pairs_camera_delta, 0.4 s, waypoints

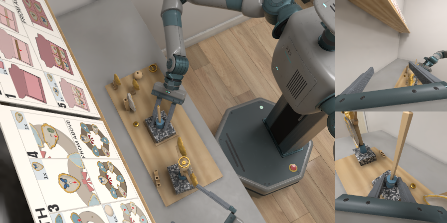R -33 54 1426, -28 90 33, -92 -35 16, 45. L 61 296 1086, -79 -53 31, 58 -81 8, 128. Base. Camera 1404, -1 -39 -92

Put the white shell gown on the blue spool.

R: position x=+8 y=-44 z=-17 rotation rx=+2.0 ry=+1.8 rz=+1.4 | L: position x=+0 y=+0 z=+0 | base forward=+0 left=+0 turn_left=+0.0
